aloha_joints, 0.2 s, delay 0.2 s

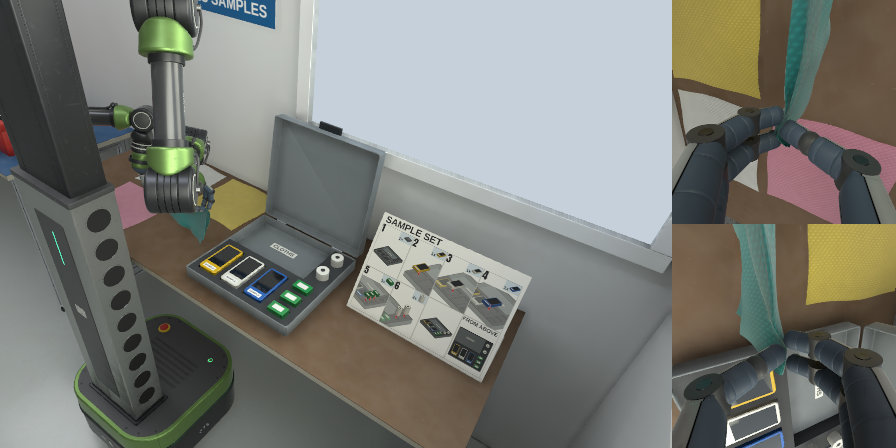R joints -42 -36 124 12 -102 43, 208 -122 157, 37 0 -93, 93 0 37, 0, tips 0 -7 142, 12 9 144, -12 8 144. L joints -50 -31 122 14 -102 51, 211 84 157, 36 0 -93, -93 1 -36, 0, tips 0 5 142, 12 -8 144, -12 -8 144. Torso joints 824. Base. Camera -579 -1056 982, 70 40 -59, 55 -83 9
[-0.868, -0.549, 2.125, 0.251, -1.788, 0.886, 0.00, 0.000, 0.005, 0.142, 0.012, -0.008, 0.144, -0.012, -0.008, 0.144, -0.725, -0.632, 2.165, 0.218, -1.774, 0.749, 0.00, 0.000, -0.007, 0.142, 0.012, 0.009, 0.144, -0.012, 0.008, 0.144, 0.824, 0.000, 0.000, 0.000]

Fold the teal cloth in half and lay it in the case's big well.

[-0.884, -0.396, 2.079, 0.185, -1.828, 0.915, 0.00, 0.000, -0.009, 0.134, 0.012, 0.004, 0.139, -0.012, 0.003, 0.139, -0.362, -0.618, 2.202, 0.085, -1.799, 0.376, 0.00, 0.000, 0.008, 0.134, 0.012, -0.002, 0.139, -0.012, -0.003, 0.139, 0.824, 0.000, 0.000, 0.000]
